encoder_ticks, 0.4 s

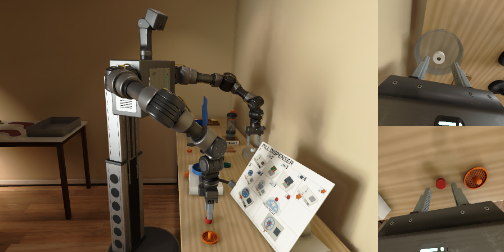R joints 82 32 -124 86 -51 -4 -62, 519 -300 48, 1 0 -100, 45 -89 0, 50. L joints 85 42 -124 59 -55 15 -126, 574 492 91, 0 0 -100, -86 -51 0, 56. Torso joints 896. Base. Camera 756 -1108 630, -37 89 -26, 92 39 2
2985,2413,635,3026,1466,1999,1342,50,3011,2522,640,2722,1423,2215,616,56,896,0,0,2048

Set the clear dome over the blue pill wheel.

2985,2412,635,3025,1465,2000,1342,50,3006,2514,626,2701,1437,2227,567,56,896,0,0,2048
